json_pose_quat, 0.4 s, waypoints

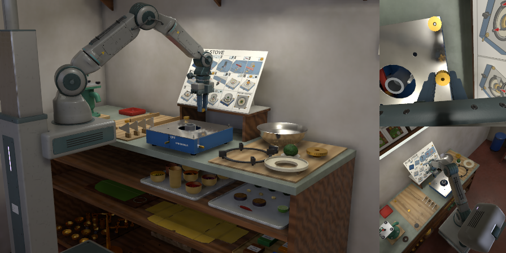R 616 -199 138, -1 1 -100, 100 -4 -1, 24. Base. Camera -855 -1404 508, 73 64 -23, 66 -75 0
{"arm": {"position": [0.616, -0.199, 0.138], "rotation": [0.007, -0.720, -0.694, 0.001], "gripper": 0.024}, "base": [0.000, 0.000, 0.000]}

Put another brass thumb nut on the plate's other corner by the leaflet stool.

{"arm": {"position": [0.613, -0.318, 0.143], "rotation": [0.004, -0.516, -0.857, -0.001], "gripper": 0.000}, "base": [0.000, 0.000, 0.001]}
